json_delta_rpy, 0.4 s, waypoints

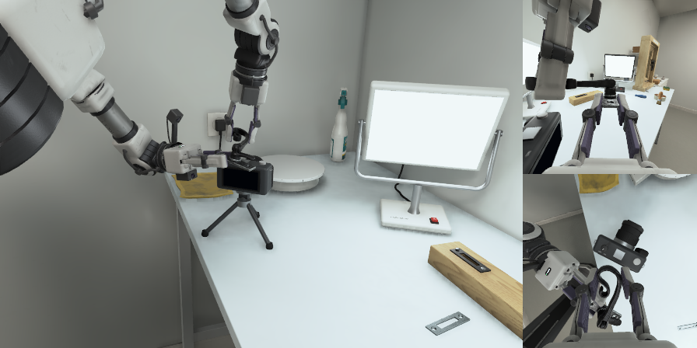R 696 -139 257, 14 22 -97, 57 -81 -11, 36. L 616 -146 224, -9 -98 17, -100 9 2, 23. Camera -97 -555 495, 85 39 -35, 43 -90 3

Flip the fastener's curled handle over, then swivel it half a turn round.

{"right": {"position": {"x": -15.2, "y": 23.1, "z": 2.3}, "rotation": {"roll": 2.8, "pitch": -6.1, "yaw": 16.3}, "grip": 0.35}, "left": {"position": {"x": -0.1, "y": -1.4, "z": 1.4}, "rotation": {"roll": -0.1, "pitch": -0.4, "yaw": -0.1}, "grip": 0.00}}
